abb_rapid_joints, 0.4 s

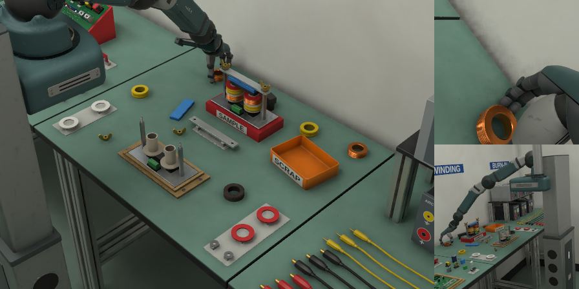R joints -20 105 33 5 0, 711 247 15, 0 0 -100, 94 34 0, 59, tips 15 10 125, 24 84 125, 7 84 125. Torso joints 903. Base. Camera -419 -1095 1136, 50 60 -62, 76 -65 -1
MoveAbsJ [-19.5,105.2,32.6,5.2,-0.1], vmax, fine, tool0;
g_MoveTo 59.1;
Set_thumb [15.4,9.9,124.6];
Set_index [23.7,84.0,125.4];
Set_middle [6.9,84.0,125.5];
Set_torso [902.9];
Set_base [0.0,0.0,0.0];

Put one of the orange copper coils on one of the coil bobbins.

MoveAbsJ [-19.5,106.2,31.2,5.7,-0.1], vmax, fine, tool0;
g_MoveTo 53.4;
Set_thumb [15.4,14.8,124.6];
Set_index [23.7,79.0,125.4];
Set_middle [5.8,78.5,125.2];
Set_base [-0.1,0.0,0.0];
